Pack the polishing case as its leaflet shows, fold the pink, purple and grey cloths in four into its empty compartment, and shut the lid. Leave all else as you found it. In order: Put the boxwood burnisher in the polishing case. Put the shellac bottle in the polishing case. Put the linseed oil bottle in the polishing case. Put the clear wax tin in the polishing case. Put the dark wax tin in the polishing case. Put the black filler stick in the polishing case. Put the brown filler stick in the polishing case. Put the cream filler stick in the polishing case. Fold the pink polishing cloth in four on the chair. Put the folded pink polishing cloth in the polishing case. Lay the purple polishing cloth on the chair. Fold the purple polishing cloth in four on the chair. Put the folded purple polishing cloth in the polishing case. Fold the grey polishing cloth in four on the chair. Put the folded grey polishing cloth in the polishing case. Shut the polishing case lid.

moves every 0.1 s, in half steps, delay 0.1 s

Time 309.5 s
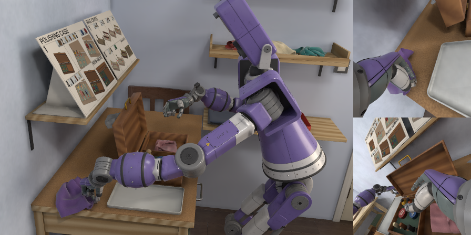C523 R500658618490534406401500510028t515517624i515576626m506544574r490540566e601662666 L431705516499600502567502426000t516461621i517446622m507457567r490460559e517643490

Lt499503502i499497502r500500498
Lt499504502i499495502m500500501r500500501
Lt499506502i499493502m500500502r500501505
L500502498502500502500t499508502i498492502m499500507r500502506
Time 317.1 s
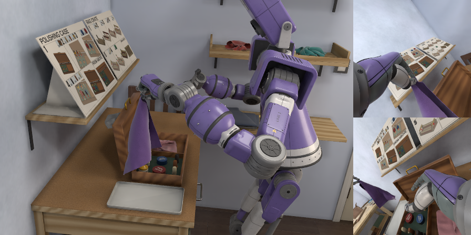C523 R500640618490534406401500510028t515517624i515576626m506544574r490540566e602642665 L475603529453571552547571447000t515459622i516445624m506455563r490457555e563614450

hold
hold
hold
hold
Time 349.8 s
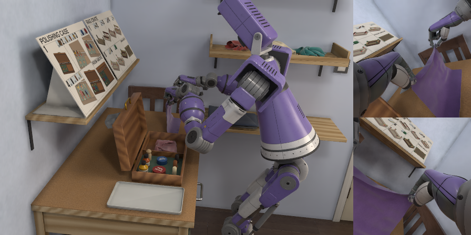C523 R501664722436576510424436512000t515541622i517553624m507545563r490543556e622654709 L495664672473589538552546428000t516459622i516445624m506455563r490457555e529663568

R466526502499500491500 L467528504493500497500
R466526502499500491500 L467526504495500496500
R466526502499500491500 L467526504495500496500e485486502
R467526504499500491500 L466526502495500496500e483486503
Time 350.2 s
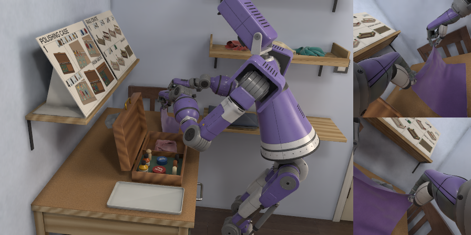C523 R493670723442581509420441512000t515541622i517553624m507545563r490543556e613654709 L487670673476591533553541426000t516459622i516445624m506455563r490457555e526660569

R467526504499500491500 L466526502495500496500
R468526501497500492500 L469528503495500496500
R468524501497500492500 L469524503495500496500
R472522504500500493500 L471524502
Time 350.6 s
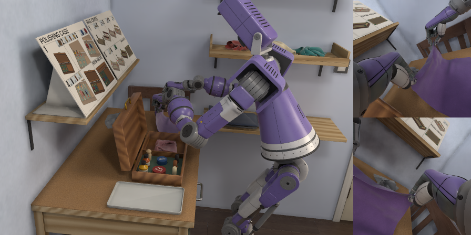C523 R486676724447585508416447513000t515541622i517553624m507545563r490543556e605654709 L480677673479593529555536424000t516459622i516445624m506455563r490457555e524658571

R478516502501500494500 L478516502496500498500
R487512501500500496500 L487512501
R494506501
hold
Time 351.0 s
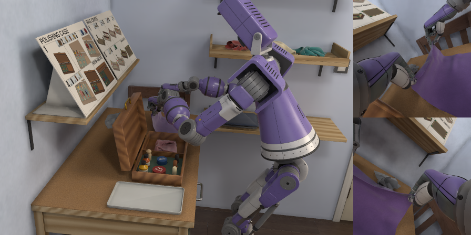C523 R482679724451587508414450513000t515541622i517553624m507545563r490543556e600653708 L476680674480594527555534424000t516459622i516445624m506455563r490457555e523657572

hold
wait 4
R502502499 L502502499
R504504500 L506504499
R507506500 L512506497
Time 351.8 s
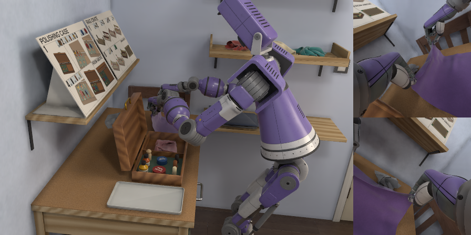C523 R482679724451587508414450513000t515541622i517553624m507545563r490543556e601653708 L476680674480594527555534424000t516459622i516445624m506455563r490457555e523657572

R512510500500498500500 L516508495
R516512499 L520510494
R519512500500498500500 L523508495
R526512500 L529510494499500498500
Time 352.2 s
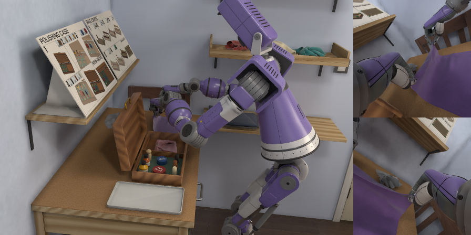C523 R485681724451587507414450512000t515541622i517553624m507545563r490543556e604653709 L480682673480594527555534424000t516459622i516445624m506455563r490457555e525660570

R534512498 L535510495496500498500
R537512496 L537512498495500496500
R538512497 L537512498496500498500
R536514497499500498500 L537514498496500498500
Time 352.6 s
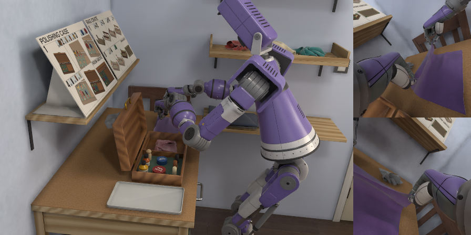C523 R492684723450587507414450512000t515541622i517553624m507545563r490543556e612654709 L488684672482595525556531423000t516459622i516445624m506455563r490457555e529662569

R531516497 L534518498
R531518497501500497500 L532518499498500497500
R531518497500500496500 L531518497
R532518499 L532518499497500499500e513508494
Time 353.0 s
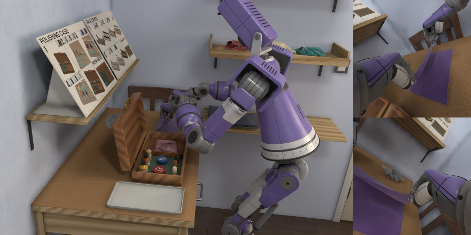C523 R500688722452587507413451512000t515541622i517553624m507545563r490543556e619654709 L495688671483596523556529423000t516459622i516445624m506455563r490457555e533665568

R531518497499500498500 L532520499496500498500
R529522498500500496500 L529520498
R525522499 L527522497499500498500
R523522500501500497500 L525522499497500499500
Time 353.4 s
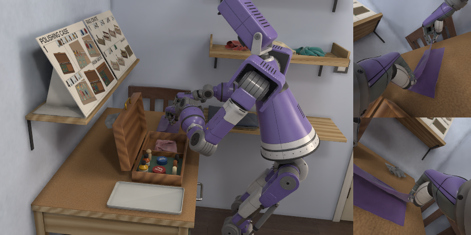C523 R506692722454589507412454512000t515541622i517553624m507545563r490543556e624654708 L502692670484596522557527422000t516459622i516445624m506455563r490457555e536667567

R524522497500500496500 L523522500496500498500
R524524497 L523524500
R521524499 L522524498496500498500
R513522499500500496500 L512520497
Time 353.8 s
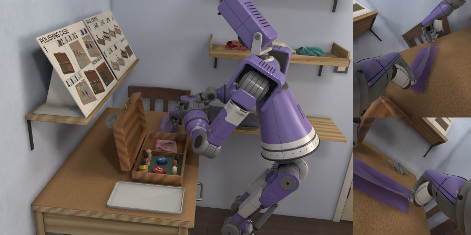C523 R512697721456590506411455512000t515541622i517553624m507545563r490543556e628654708 L507697670485597520557525422000t516459622i516445624m506455563r490457555e539669568

R504518500 L504518500496500498500
R498516501500500496500 L498516501
R496514500500500496500 L496514500498500497500
R496508500 L496510500
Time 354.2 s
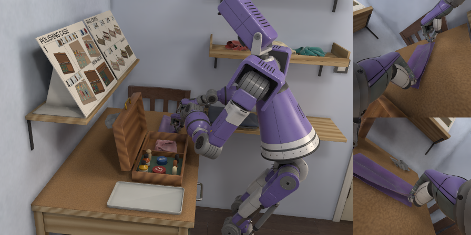C523 R513701721459591506410458512000t515541622i517553624m507545563r490543556e627654708 L508701670487598517557522421000t516459622i516445624m506455563r490457555e540670568

R497506499499500498500 L498504501
L500502500
L500502500
hold
